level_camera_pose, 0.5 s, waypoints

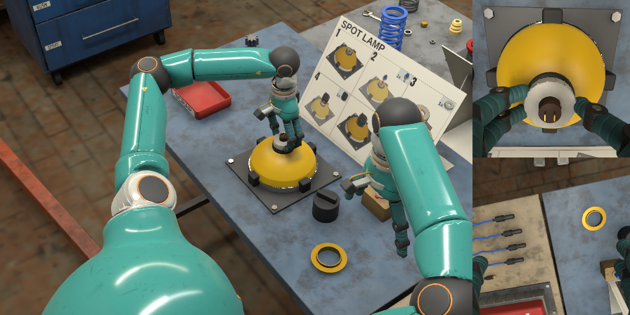R 224 874 706, 0 100 0, -43 0 90, 126, tips 0 -75 146, 12 74 147, -12 74 147. L 83 1076 1133, 1 100 0, -53 1 85, 43, tips 0 30 145, 12 -29 146, -12 -30 147. Base. Camera 1193, -2 71 70, 100 3 0
R556718426500600500457500590126t500500500i500500500m500500500 L521769533501600500447501585043t500500500i500500500m500500500 B500500500

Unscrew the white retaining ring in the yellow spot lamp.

L521769533501600500403501525028t500477492i500518495m500519495
